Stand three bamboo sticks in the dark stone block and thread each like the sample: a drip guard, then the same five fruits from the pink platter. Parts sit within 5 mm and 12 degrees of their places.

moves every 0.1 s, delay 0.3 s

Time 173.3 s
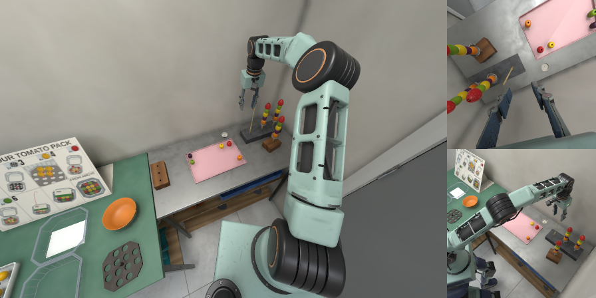C552 R530620418499600509403501477056e550534328

R466545496500494501500
R471547497501496501500
R477548498
R483546498
R492534499
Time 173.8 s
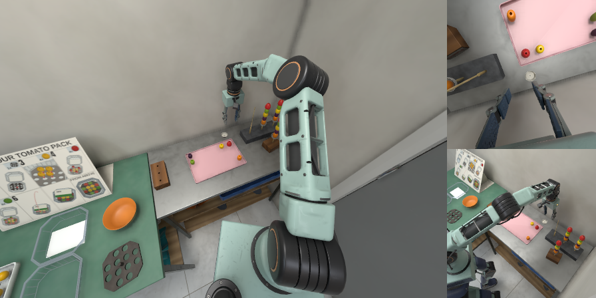C552 R509643416497600508406500465056e543544334

R498522500500500500500
R500510500
R500504500
hold
hold
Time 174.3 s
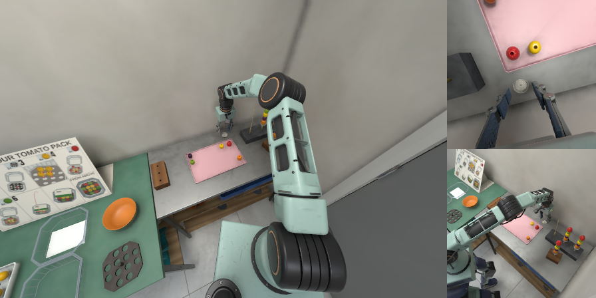C552 R501664416497600509407500463056e538554339

hold
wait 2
R500503500
R500506500
R500508500
R500507500
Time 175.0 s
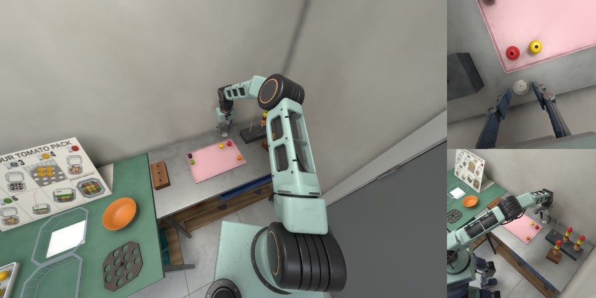C552 R501665416497600509407500463056e538555339

hold
hold
R500500500500500500479
R500500500
hold
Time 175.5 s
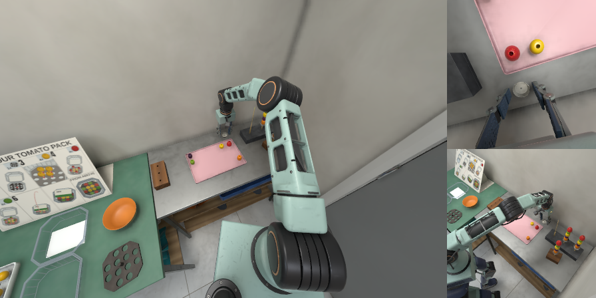C552 R501668416497600509407500463056e537556340

hold
hold
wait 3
R500493500
R500485500
R501475500
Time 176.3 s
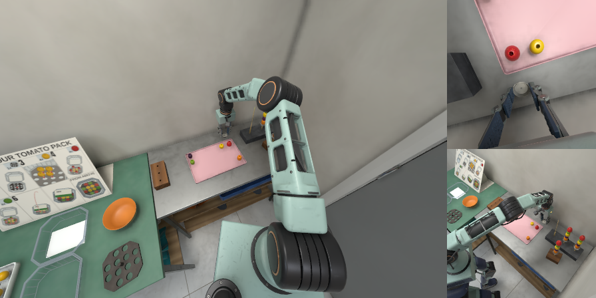C552 R501668416497600509407500463040e537556340

R503468499
R510461500
R518456500e516477488
R523453499
R526453499
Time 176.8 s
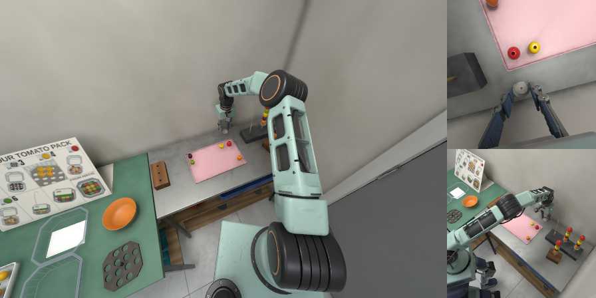C552 R502658415497600509407500463040e538550338

R526453499
R527453500
R527453500
R527454500
R530454499
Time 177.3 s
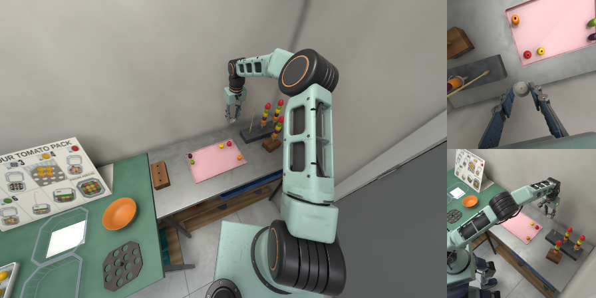C552 R514633415497600509407500463040e546537330

R531455499
R530460499
R529467500e511497493
R524478500
R517490500
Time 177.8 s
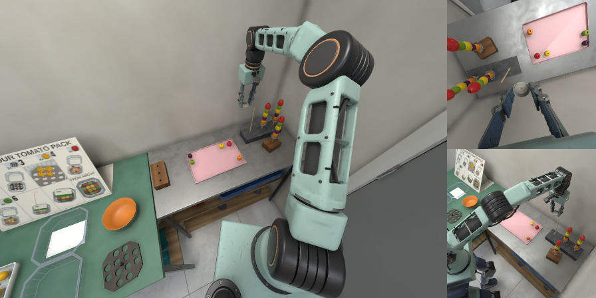C552 R530608414496600509407500463040e552529323

R508497500
hold
hold
hold
hold
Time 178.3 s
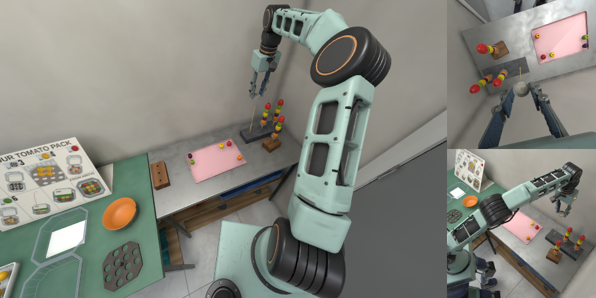C552 R540597414496600509407500463040e556527321

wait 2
R501505499
R501511498
R501519496
R501524495
R501522496
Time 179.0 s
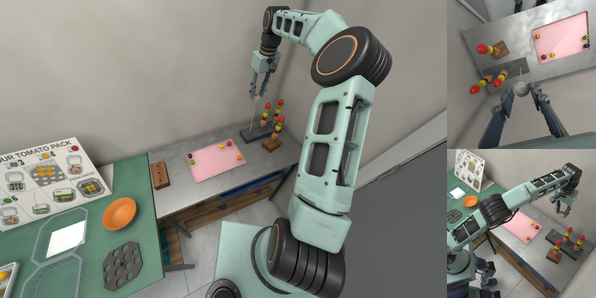C552 R541598414497600509407500463040e556527321

R501515498
R500510499
R500507500
R500504500
hold
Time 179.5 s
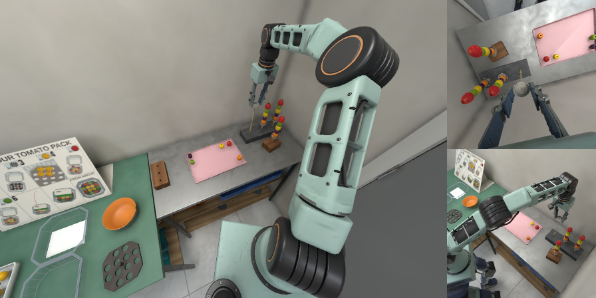C552 R541608412497600509407500463040e558527320

R500500500
hold
R500501500
R500506500
R500513500
R500525500
R500536500
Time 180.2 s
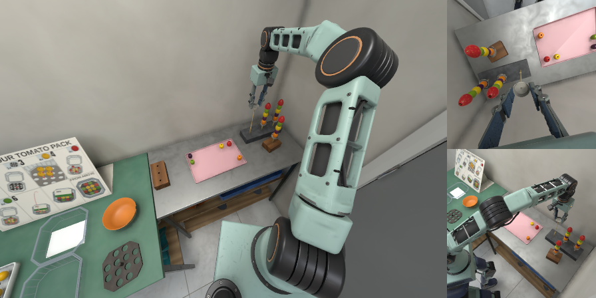C552 R541610412497600509407500463040e558528321

R500544501
R500548500
R500546500e506516510
R500541500501500500500e506516509
R500529500
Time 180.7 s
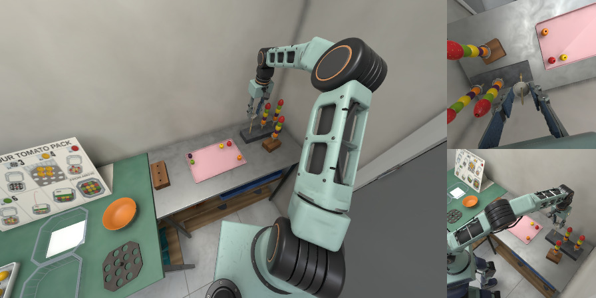C552 R541628412497600508407500463040e559532324

R500518499501500500511
R500507500
hold
R500500500
hold
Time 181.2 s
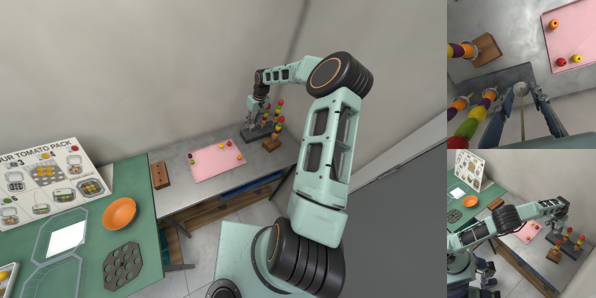C552 R541645412497600509407500463043e561539328

hold
hold
hold
hold
hold
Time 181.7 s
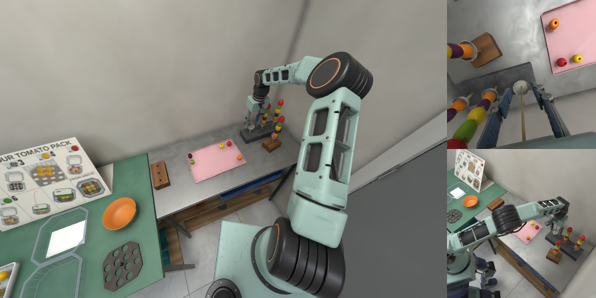C552 R541645412497600509407501463052e561539328

R500493500
R500486499
R500483496
R500485493499501500488
R500490492499504500500
R499495491499508500500
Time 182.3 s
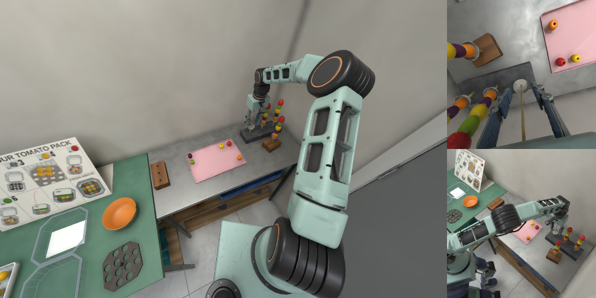C552 R541642412497600509407501463052e561537327

R499499485499512500500
R499499479499516501500
R499501474499517501500
R498502473499516500500
R495504475498515500500
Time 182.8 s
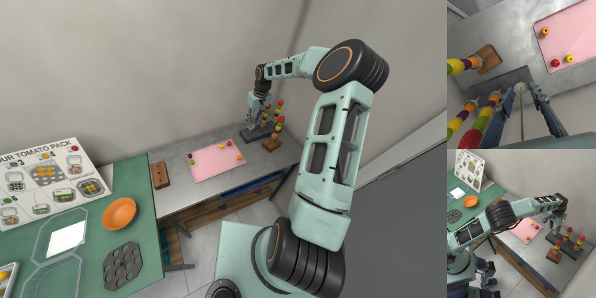C552 R541637407498600508403500474040e560531323

R493505477498515501500
R494506481499513501500
R495505486499510500500
R493506486498512500500
R490508483498516500500
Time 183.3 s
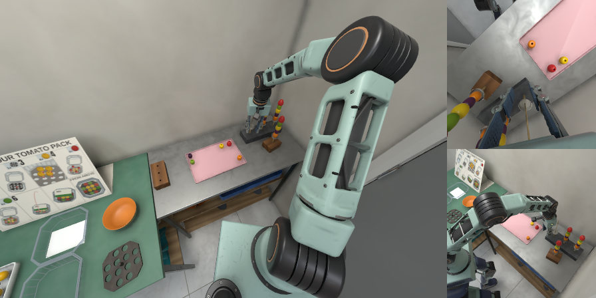C552 R539639393499600507400499504040e557522316

R488509481499518500500e491495497
R487510481499517500500e492496498
R489510484499515501500e490497499
R489509486499514501500e489498500
R489509487499515500500
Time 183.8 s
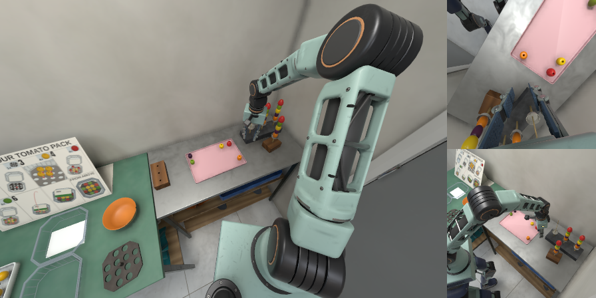C552 R534643385500600505405499531040e552519314

R489510486498517500500
R489511487498517501500
R491509489499516501500
R493508491499512500500
R494507493499508500500
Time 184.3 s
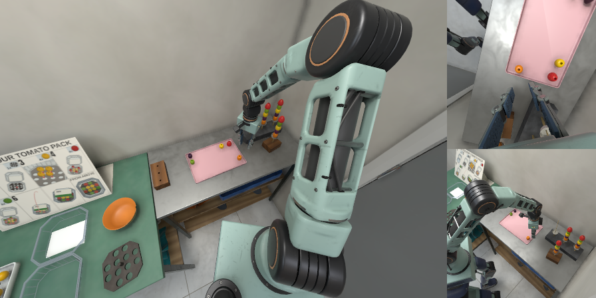C552 R528648377501600503418499557040e546518314

R493513491499508500500
R491519489500509500500
R493517492500509500500
R498511497500506500500
R500505500500503500500
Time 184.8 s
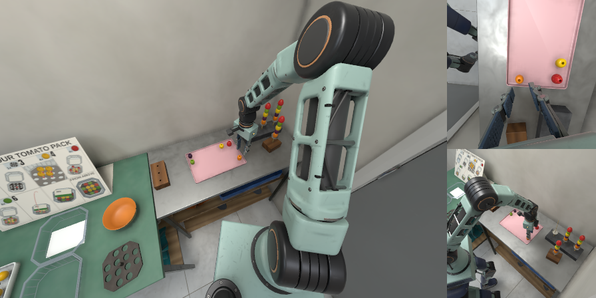C552 R524654372500600501433499574040e541518315

hold
hold
hold
hold
hold
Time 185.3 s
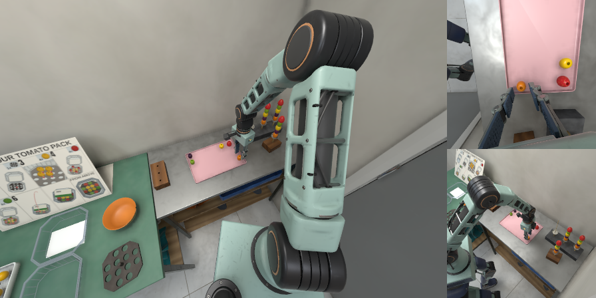C552 R522659370500600501440499580040e539520317

hold
R500507500
R501513500
R501516500
R500515500500500501500
R499509499
R500503500
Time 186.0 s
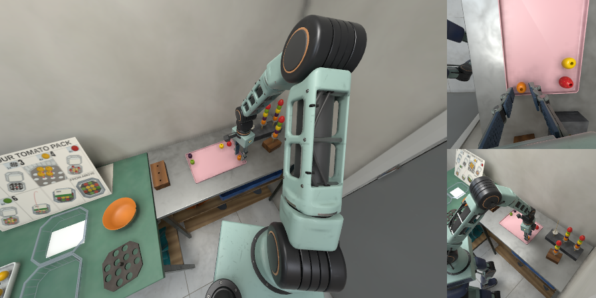C552 R522663370501600501440500580040e538522319

hold
R500500500500500500482
hold
hold
hold
hold
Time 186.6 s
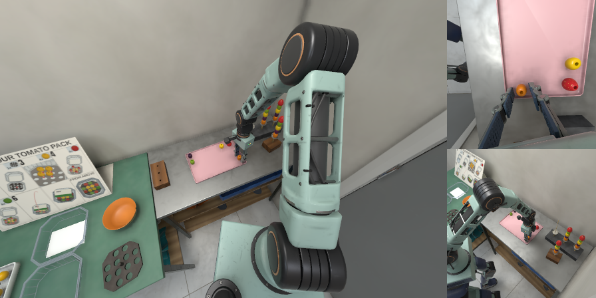C552 R522666370500600501440499580038e539524321

hold
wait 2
R500493500
R500484500
R501471501
R502462504
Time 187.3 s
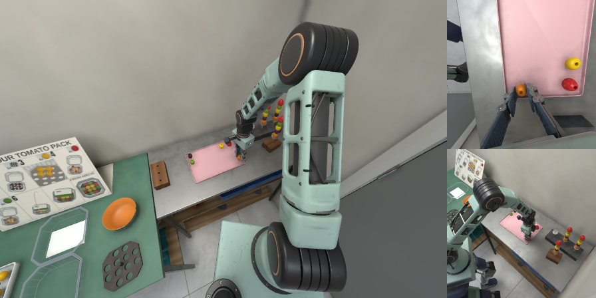C552 R522666369500600501440499580025e539524321

R504460509
R505466512e508490488
R505474513499497500500e508495493
R505479512500492500500e507497496
R506477515500487500500e508498496
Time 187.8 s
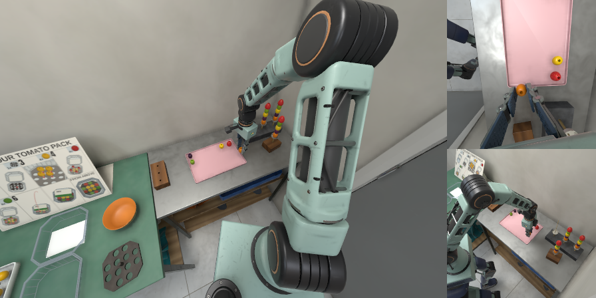C552 R523648372500600501440499580025e540516313

R508471519500484499500e509498497
R510465523500482499500e509499498
R510465524500483500500
R509471520500486500500
R508477516500488500500
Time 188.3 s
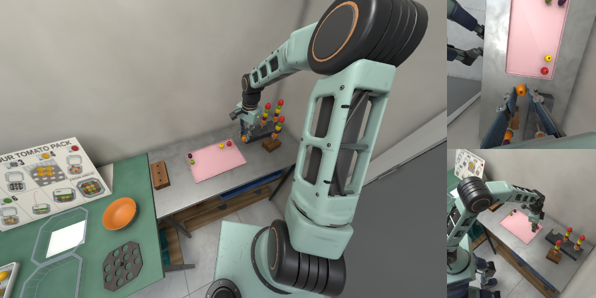C552 R527634380500600501425500566025e545514310

R506480515500487500500
R507480516500486500500
R507478518500484500500
R507477518500482500500
R507480516500483500500
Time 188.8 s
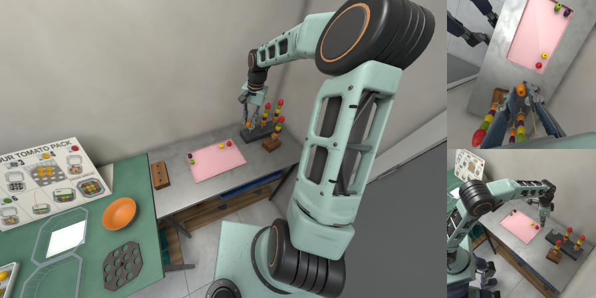C552 R531619390500600501410500543025e548515310

R506483514500486500500
R506484514500491500500
R507482517500495500500
R510477525500495500500
R512475530500495499500
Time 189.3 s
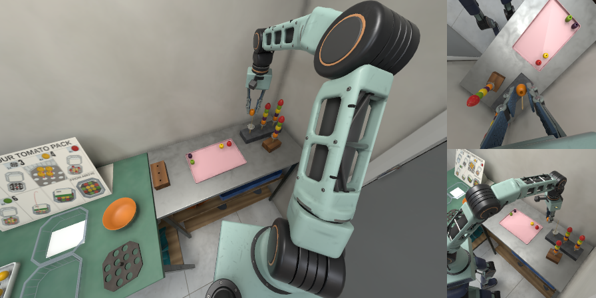C552 R535608399500600501401500516025e551518314

R511482526500496499500
R506491518501496500500
R503497509
hold
hold
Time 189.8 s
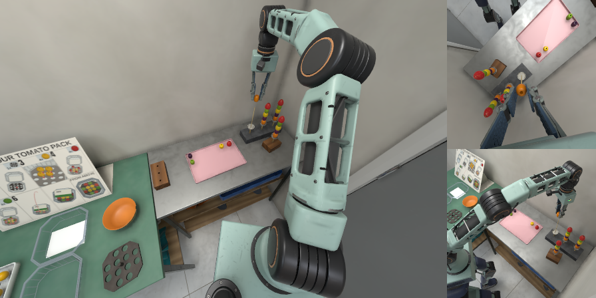C552 R540598411500600500400500507025e550528323

hold
hold
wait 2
R500506500
R500514500
R501522500
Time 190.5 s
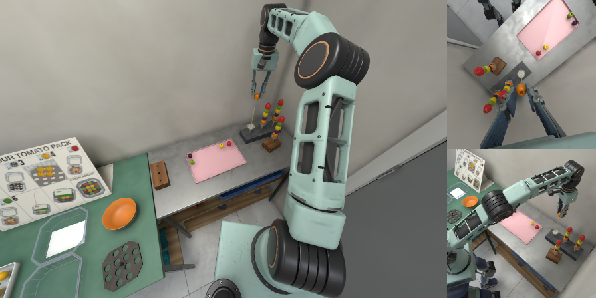C552 R541597413500600501400500506025e550530324

R501526500
R500524500
R500522500
R500527500
R500536500500500500500
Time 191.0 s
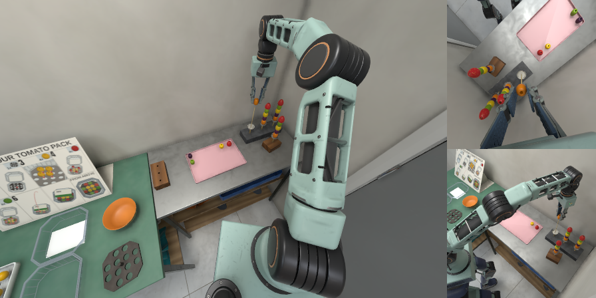C552 R541606413500600501400500506025e551530325

R500545500e506512507
R500551500e507516509
R500550500
R500546500
R499533500
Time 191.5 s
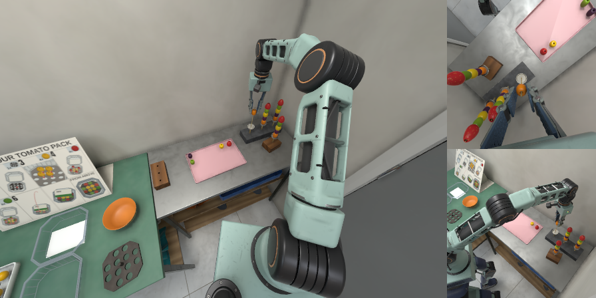C552 R541623413500600500400500506025e552534327

R500520500500500500511
R500508500
R500503500
hold
hold
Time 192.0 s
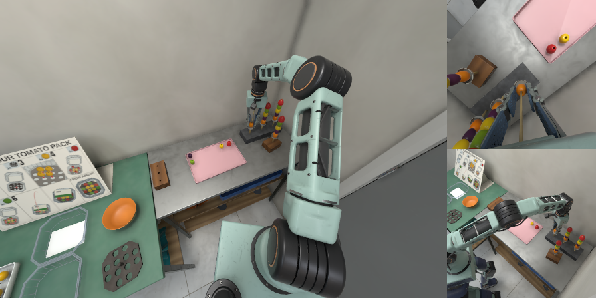C552 R541644413500600500400500506027e554542332

hold
R500493500
R500487499
R500481498
R499480493
R496485480
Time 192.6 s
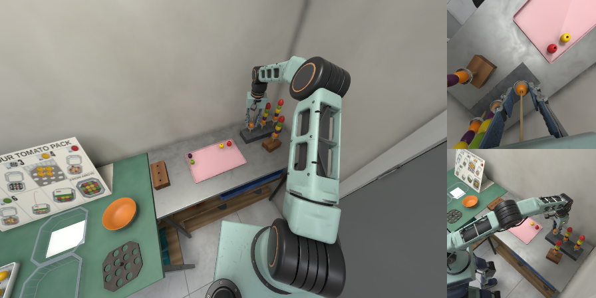C552 R541644413500600500400500506036e554542331

R492492466
R487498459
R480502459500500500500
R468507464e491481485
R459509471e486489493
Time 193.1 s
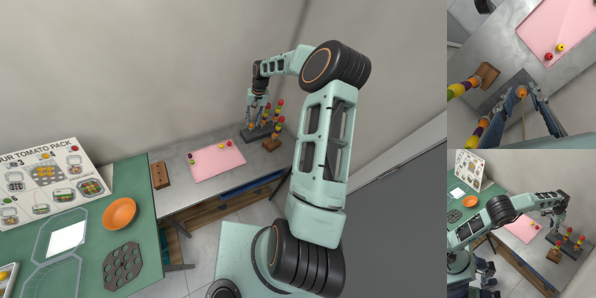C552 R539636404500600501400500506036e554531325

R453511478e481495499
R451510483e478499503
R449511485
R451511487
R449512488
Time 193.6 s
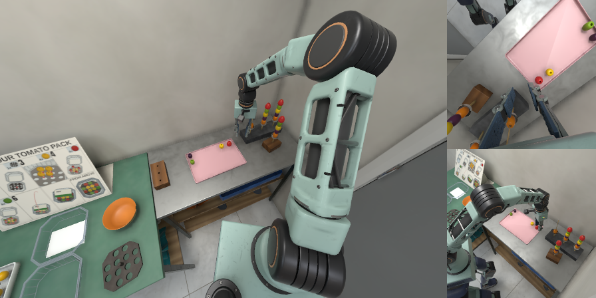C552 R521639387500600501400500506036e547521317

R448511490
R448511491
R449512491
R450512491
R450512491
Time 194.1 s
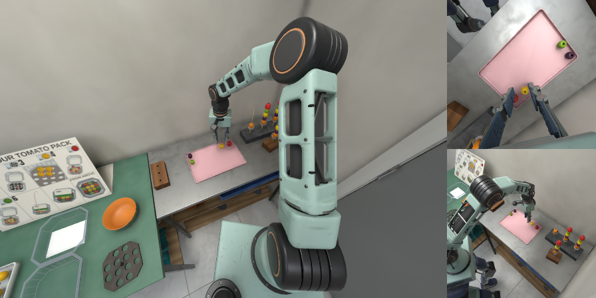C552 R493646380500600501400500506036e533524321

R449513491e472517507
R452514492
R460514493
R469513495
R483512497
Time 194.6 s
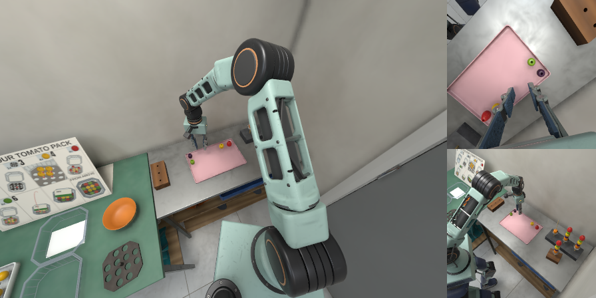C552 R466652375500600500400500506036e516532325

R494511499
R499506500
R500502500
hold
hold
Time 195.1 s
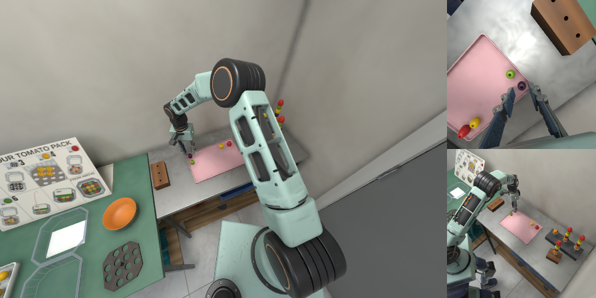C552 R452659373500600500400500506036e507539326

hold
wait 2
R500506500
R500512500
R500514500
R500512500
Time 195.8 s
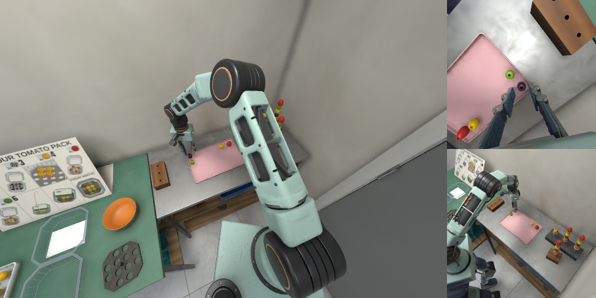C552 R452660373500600501400500506036e507539326

R500507500
R500503500
hold
R500500499500500500483
hold
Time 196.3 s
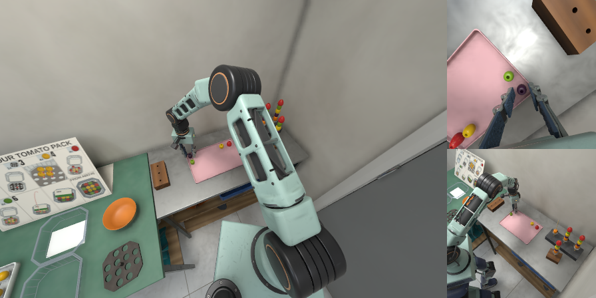C552 R452666373500600500400500506036e506543328

hold
hold
hold
hold
R500493501
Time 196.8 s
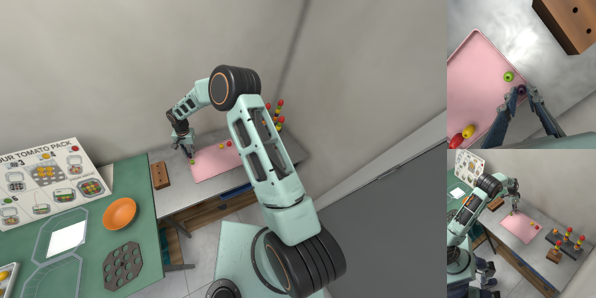C552 R452666373500600500400500506024e505542328

R500484501
R502471501
R506461502
R517457507
R529457513
R536461516e529482494
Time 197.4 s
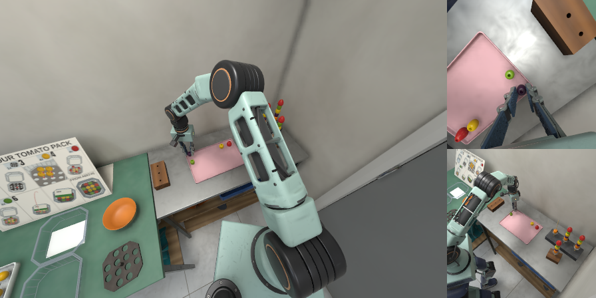C552 R452659373499600501400499506023e507538326

R540464518e530484495
R542467519
R542468520
R543470520
R544471520
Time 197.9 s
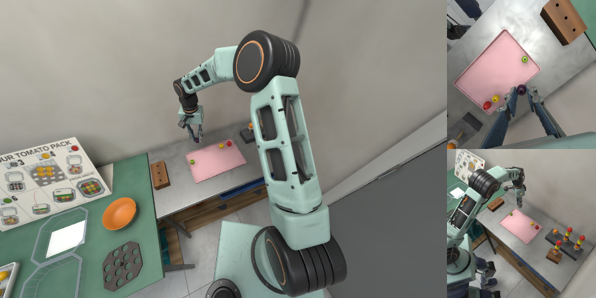C552 R467637380499600501400499506023e520527321

R545471520
R545472520
R544473520
R544474520
R545475520
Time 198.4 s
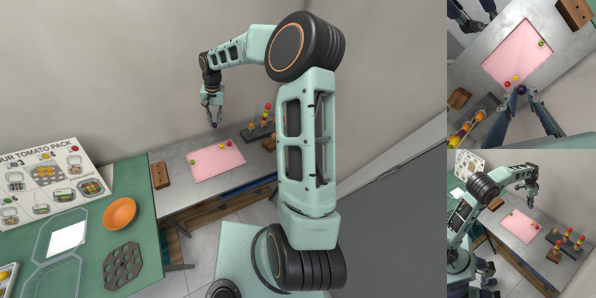C552 R491620390499600501400499506023e533521318

R546476521
R547477521
R548479521
R546483521e516515511
R541487519
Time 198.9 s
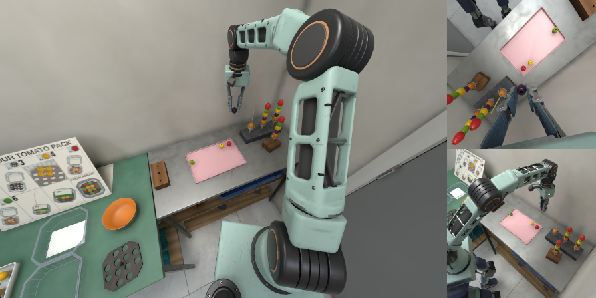C552 R516606401499600501400499506023e542521318

R531493514
R520497509
R509499504
hold
hold
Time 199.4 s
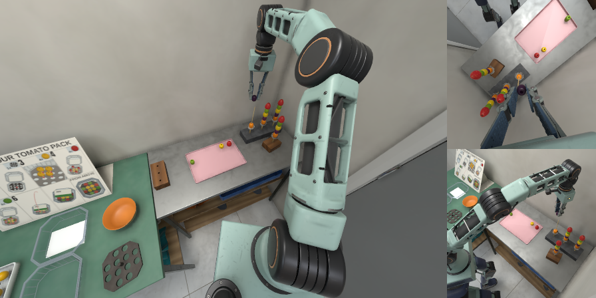C552 R538597411499600500400499506023e549528323

hold
hold
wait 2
R500507501
R500516501
R500523501
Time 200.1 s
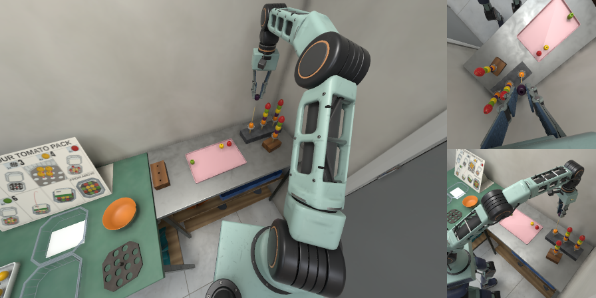C552 R541597412500600501400500506023e550529324

R500526500
R500525500
R500524500
R500531500
R500540500
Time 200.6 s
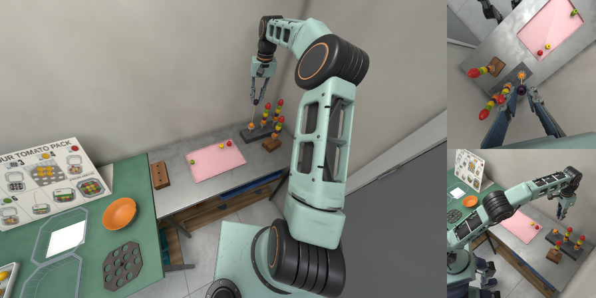C552 R541606412500600500400500506023e550530325

R500548500
R500548500
R500537500
R500523500501500500511e505508504
R500510500
